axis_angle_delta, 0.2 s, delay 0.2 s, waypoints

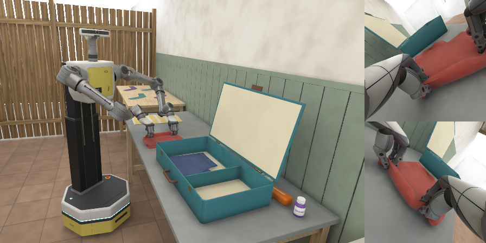R 437 175 23, 24 -6 -97, 94 -23 25, 4, tips 16 35 134, 26 54 136, 4 56 135, -11 52 130. L 546 311 22, 19 -15 -97, -79 57 -24, 3, tips 16 -33 134, 25 -52 135, 5 -53 135, -12 -52 132. Base. Camera 1449 -1189 685, -46 84 -30, 87 49 5

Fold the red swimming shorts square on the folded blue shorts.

right position: 0.0 -0.1 1.0; rotation: -0.09 0.99 0.09 0.6; gripper: 0.1; thumb: 0.6 4.6 -2.4; index: -0.8 -2.7 -1.5; middle: 0.1 -1.6 -0.8; ring: 0.0 -0.5 -0.3
left position: 0.1 0.1 1.0; rotation: 0.83 0.52 0.17 0.5; gripper: 0.0; thumb: 0.7 -4.7 -2.3; index: -0.7 2.5 -1.3; middle: 0.0 1.5 -0.8; ring: 0.0 0.2 -0.1
base: 0.0 0.0 0.0
